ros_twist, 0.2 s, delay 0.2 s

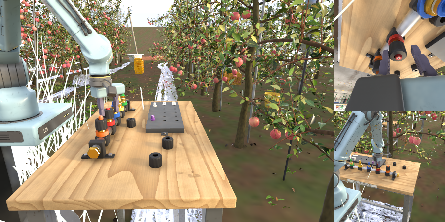R 438 -135 944, 0 0 -100, 69 73 0, 43. Camera 638 -800 1155, 1 95 -30, 100 -1 0

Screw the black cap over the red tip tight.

twist: {linear: {x: 0.000, y: 0.000, z: 0.000}, angular: {x: 0.00, y: 0.00, z: 0.00}}
gripper: {position: 0.026}
